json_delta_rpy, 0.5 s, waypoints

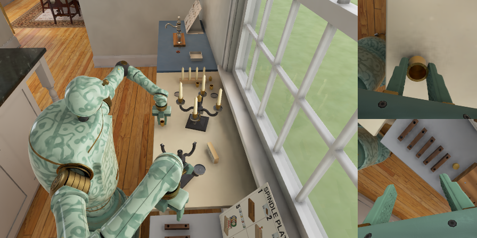R 414 -342 338, 0 0 -100, 83 -56 0, 69. L 382 381 29, -1 0 -100, 100 -9 -1, 29. Base. Camera 426 -672 1023, 4 74 -68, 100 -5 0

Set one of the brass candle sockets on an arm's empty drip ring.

{"right": {"position": {"x": 0.1, "y": 0.0, "z": 0.0}}, "left": {"position": {"x": -0.2, "y": -0.1, "z": 26.7}, "rotation": {"roll": 0.0, "pitch": -0.1, "yaw": 0.0}, "grip": 0.00}, "base": {"forward": 0.0, "left": -0.1, "turn_left": 0.0}}
